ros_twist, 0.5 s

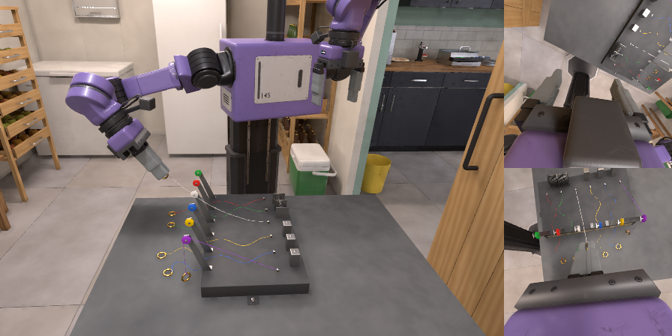R 413 -435 1042, 23 55 -80, 95 -29 7, 3. L 424 -4 1181, 0 0 -100, 0 -100 0, 94. Base. Camera 1078 -482 1376, -83 33 -45, 36 93 2

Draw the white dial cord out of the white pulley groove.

right_twist: {linear: {x: -0.005, y: -0.034, z: -0.223}, angular: {x: -0.54, y: 0.08, z: -0.05}}
right_gripper: {position: 0.000}
left_twist: {linear: {x: 0.000, y: 0.000, z: 0.000}, angular: {x: 0.00, y: 0.00, z: 0.00}}
left_gripper: {position: 0.094}
cmd_vel: {linear: {x: 0.000, y: 0.000}, angular: {z: 0.000}}
